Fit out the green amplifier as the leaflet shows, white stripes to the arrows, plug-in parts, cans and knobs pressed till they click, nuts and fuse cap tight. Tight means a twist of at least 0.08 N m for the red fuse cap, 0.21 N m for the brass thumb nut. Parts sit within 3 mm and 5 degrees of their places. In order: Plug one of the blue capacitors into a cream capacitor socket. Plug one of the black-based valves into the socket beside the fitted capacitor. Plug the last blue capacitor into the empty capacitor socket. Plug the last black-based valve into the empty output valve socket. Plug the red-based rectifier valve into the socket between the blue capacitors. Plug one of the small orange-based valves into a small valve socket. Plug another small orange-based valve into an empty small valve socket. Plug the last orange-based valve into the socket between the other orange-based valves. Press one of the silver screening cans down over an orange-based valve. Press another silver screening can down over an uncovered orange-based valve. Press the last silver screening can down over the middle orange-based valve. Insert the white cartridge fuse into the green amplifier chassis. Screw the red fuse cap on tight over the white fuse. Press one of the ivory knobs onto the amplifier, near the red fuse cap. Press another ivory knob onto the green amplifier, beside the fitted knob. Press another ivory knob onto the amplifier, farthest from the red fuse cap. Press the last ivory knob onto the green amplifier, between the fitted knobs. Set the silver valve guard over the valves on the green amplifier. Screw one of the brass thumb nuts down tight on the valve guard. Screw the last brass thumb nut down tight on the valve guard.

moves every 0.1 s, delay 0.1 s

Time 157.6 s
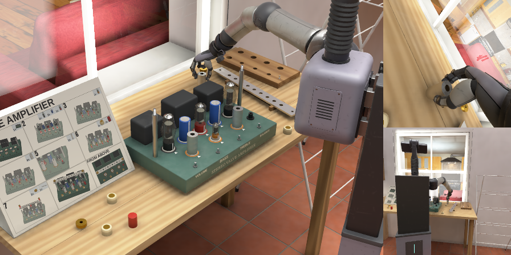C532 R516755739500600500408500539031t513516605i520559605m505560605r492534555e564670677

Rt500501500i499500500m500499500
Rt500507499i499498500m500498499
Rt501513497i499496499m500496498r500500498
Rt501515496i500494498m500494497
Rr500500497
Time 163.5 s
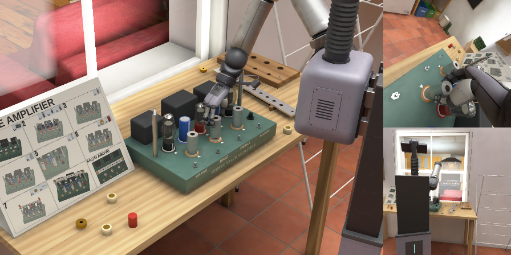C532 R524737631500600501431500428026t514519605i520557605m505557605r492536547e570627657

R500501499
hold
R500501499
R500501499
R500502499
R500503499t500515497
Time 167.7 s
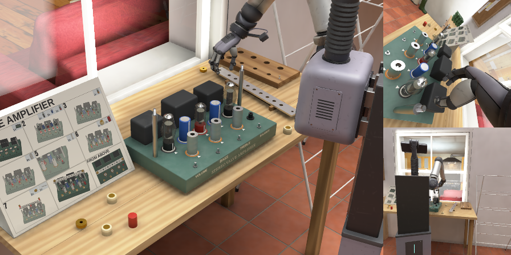C532 R534716684500600499407499463039t513514605i520565605m505564605r492534555e583620656

R534529580501524500500e508530543
R537531576501525499500e511532541
R540532571501525499500e513533538
R543531567501525500500e515534535
R547531562501524500500
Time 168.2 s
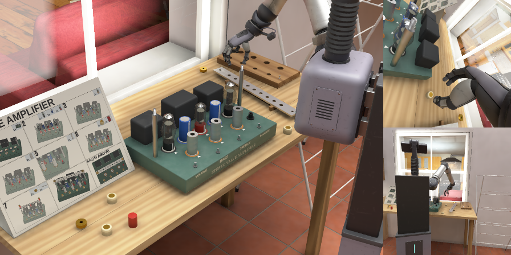C532 R548728716500600499400500496039t513514605i520565605m505564605r492534555e588632672

R549531558501524500500
R552531553501524500500
R555530549501525500500
R558530544501525500500
R558529539501524499500e523532518
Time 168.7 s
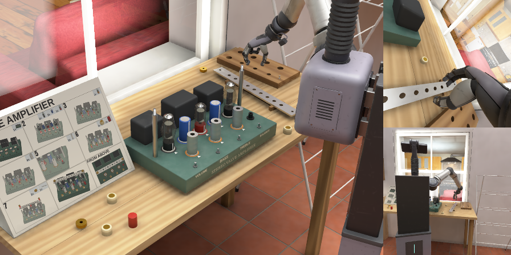C532 R566739737499600499403499526039t513514605i520565605m505564605r492534555e595643681

R554528532501521499500e521531515
R547524524501518499500e518527512
R534518515500512500500
R521511508500508500500
R510505503
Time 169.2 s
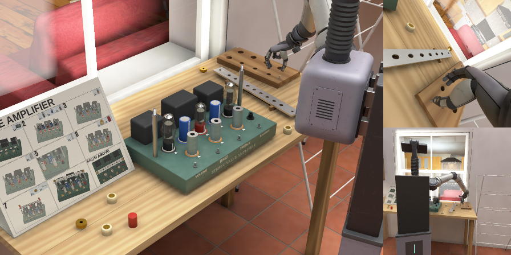C532 R587750750500600500415500552039t513514605i520565605m505564605r492534555e603654687

hold
hold
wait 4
R501504498t500505500i500495500m500495500
R503509497
R503516497t500505500i500494500m500495500
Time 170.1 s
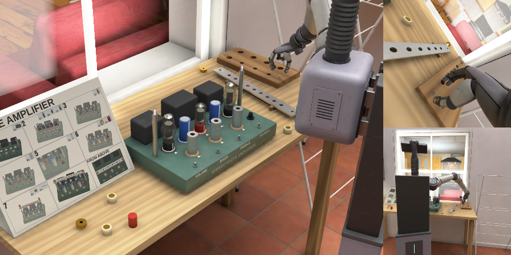C532 R590752751500600500417500555034t513516605i520563606m505562605r492534555e605657688

R502519498t500504500i500494500m500495500
R501517499t500504500i500494500m500495500
R501512499501500500500t500504500i500494500m500495500
R500506499t500505500i500494500m500495500
Rt500505500i500494500m500495500
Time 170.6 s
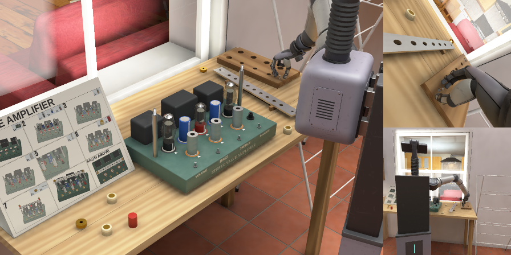C532 R591759751500600500416500555020t513522605i520554606m505554605r492534555e608661689

Rt500505500i500494500m500495500
Rt500505500i500494500m500495500
Rt500505500i500493500m500495500
Rt500505500m500495500
Rt500505500m500495500
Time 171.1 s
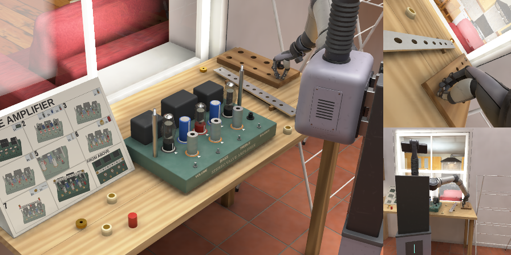C532 R591759751500600500417500555004t513530605i521545606m505547605r492534555e608662689

Rt500505500m500496500
Rt500502499i499497499m500499499
Rt500502499
Ri499497499r500500499
hold
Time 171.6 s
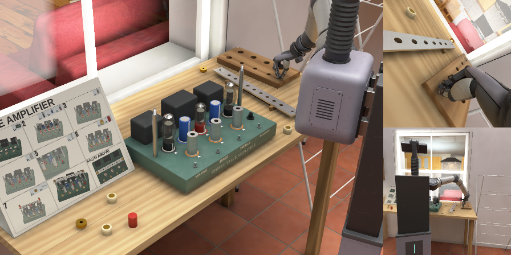C532 R591759751500600500417500555000t513532605i520542605m505544605r492534555e608662689

hold
R500495499
R500490499
R499480498
R500473498
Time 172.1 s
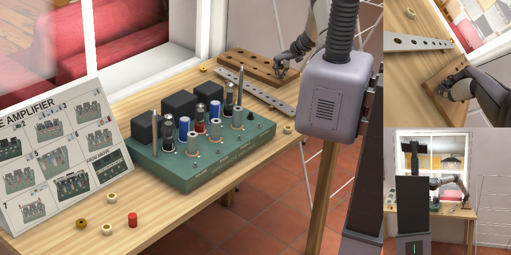C532 R591758751500600500416500555000t513532605i520541605m505544605r492534554e607661689

R499472499
R500478499
R500487499
Rr500500499
hold
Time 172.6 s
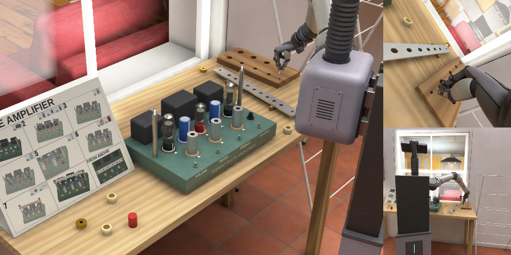C532 R591749751500600500416499555000t513532605i520541605m505544605r492534554e605654687

hold
hold
B500505498
B499513494
B499523489
B498532485
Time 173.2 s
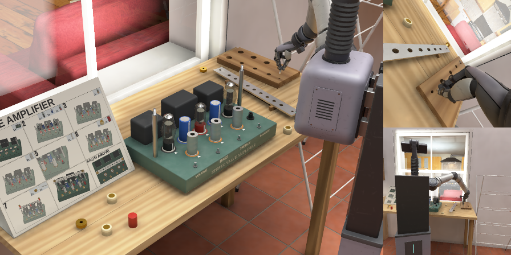C532 R592749748500600500417500556000t513532605i520541605m505544605r492534553e605653682

B498541481
B498549478
B498556475
B498562472
B498567469
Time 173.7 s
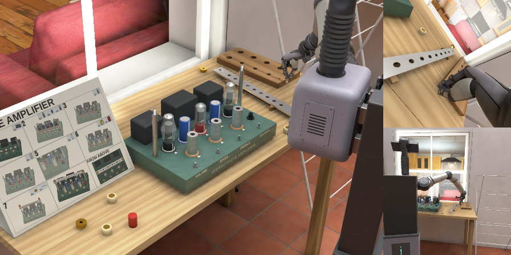C532 R595749729500600500421500561000t513532605i520541605m505544605r492534553e605653664

B498570468
B498572467
B498572467
B498571467
B498569468
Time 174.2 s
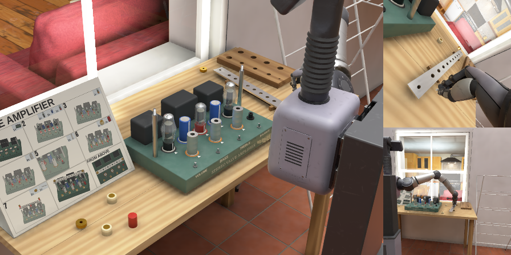C532 R599749695500600500429500570000t513532605i520541605m505544605r492534553e600654630

B498566470
B498561472
B498555474
B498548478
B498540482
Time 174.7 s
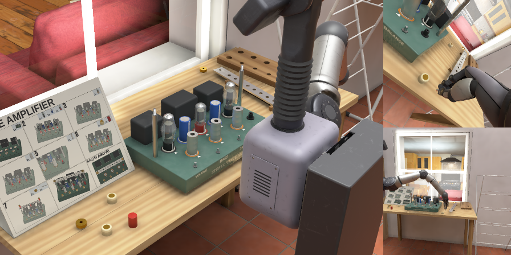C532 R598748662500600501437500578000t513532605i520541605m505544605r492534553e592654595

B498532485
B499523489
B499513494
hold
hold
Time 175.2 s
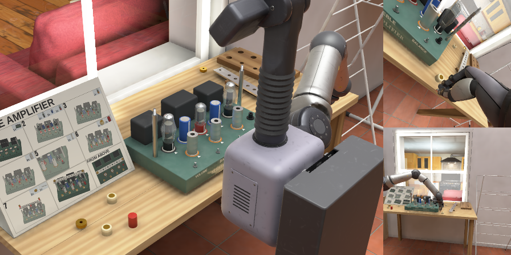C532 R597748650500600501440500580000t513532605i520541605m505544605r492534553e589654586

hold
hold
hold
hold
hold
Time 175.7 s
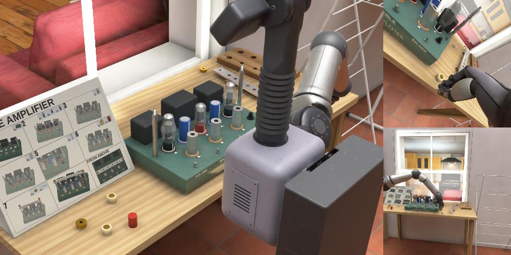C532 R597749651500600500440500580000t513532605i520541605m505544605r492534553e589654586

hold
R497495500500501500500
R492490501500502500500
R480481504500506500500
R466474508500511500500
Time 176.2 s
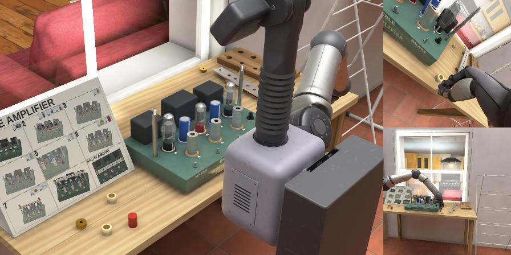C532 R596747651500600500442500581000t513532605i520541605m505544605r492534553e587651586

R448475513500518500500
R435480516500523500500
R427488518500525500500e450486501
R426494518500526500500
R433498516500523500500
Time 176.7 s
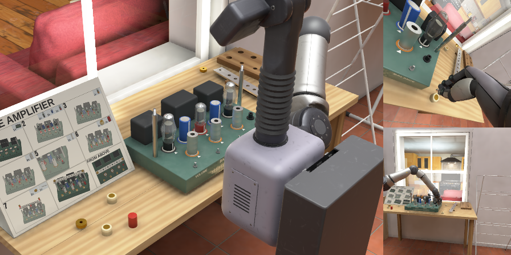C532 R577740657500600500462500593000t513532605i520541605m505544605r492534553e575643585

R444500513500519500500
R461500509500513500500
R476499505500508500500
R488499502
hold
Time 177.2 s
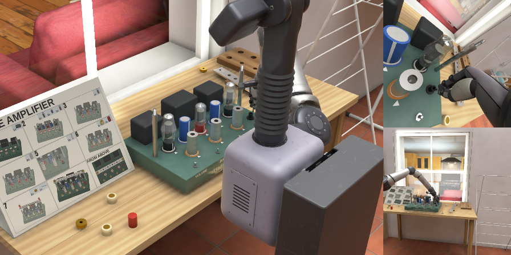C532 R555739662500600500487500599000t513532605i520541605m505544605r492534553e553645585

R499499499
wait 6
R501498499
hold
hold
hold
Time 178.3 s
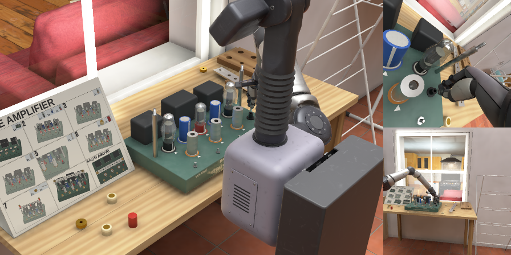C532 R555739663500600500488500599000t513532605i520541605m505544605r492534553e552645585

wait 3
R499500497
R497501495
R497501495
R497501495
hold
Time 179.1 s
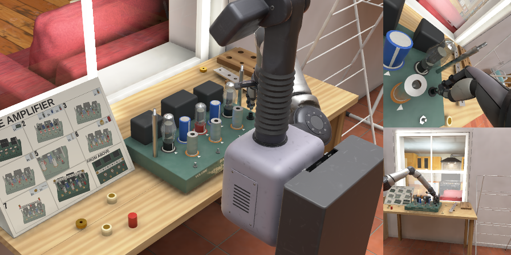C532 R554740662500600500488500599000t513532605i520541605m505544605r492534553e553645585

hold
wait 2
R500500499
R500501499
R501502500
hold
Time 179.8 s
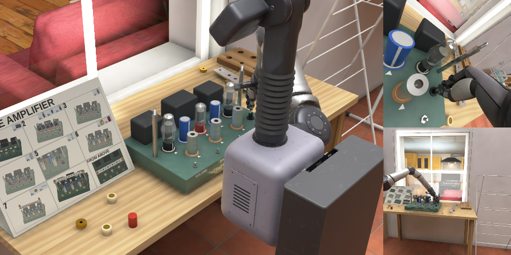C532 R554740661500600500488500599000t513532605i520541605m505544605r492534553e554645585

R501501500
R500501500
R500502500
R500502500
R501502500
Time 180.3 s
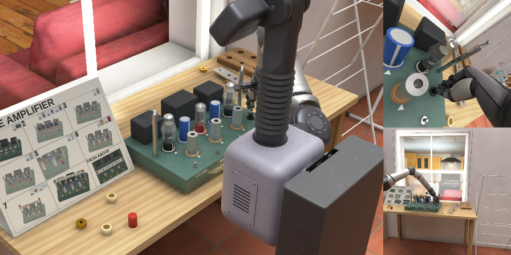C532 R554741662500600500488500599000t513533604i520540605m505544605r492534553e554646586

R501502501
R501502501
R501502500
hold
R500501499
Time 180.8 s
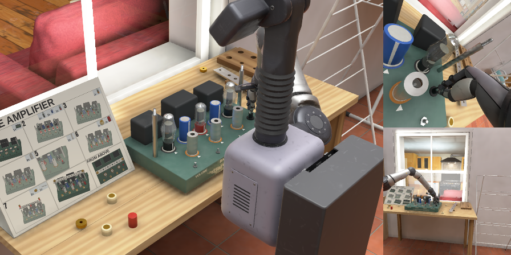C532 R555742663500600500488500599000t513533604i520540605m505544605r492534553e555647586

hold
Ri500501500
hold
hold
hold
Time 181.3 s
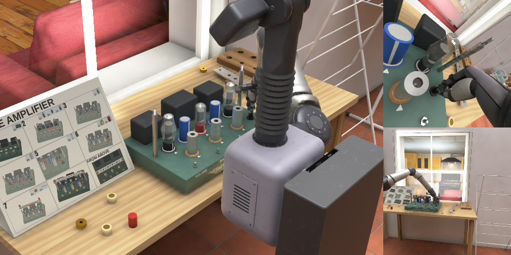C532 R554743663500600500488500599000t513533604i520541605m505544605r492534553e555647586

Ri500499500
hold
R500499499
R500498500
R501497500
